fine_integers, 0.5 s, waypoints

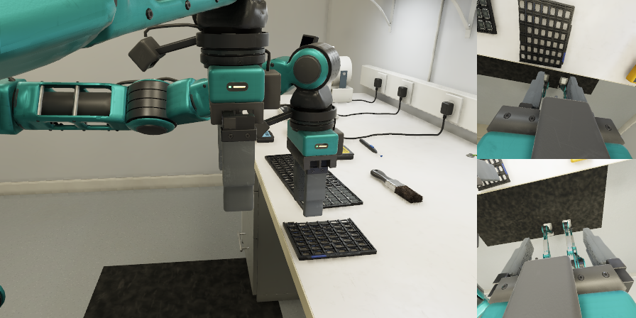R 475 -58 212, 0 0 -100, 0 -100 0, 94. L 603 84 103, 2 0 -100, 3 -100 0, 44. Camera 447 -430 376, 8 93 -36, 100 -9 0
47529,-5774,21173,-31410,8,9,9400,60335,8377,10350,31405,528,287,4401

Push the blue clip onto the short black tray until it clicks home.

47527,-5761,21175,-31413,4,11,9400,55603,13011,15495,31411,507,239,9400
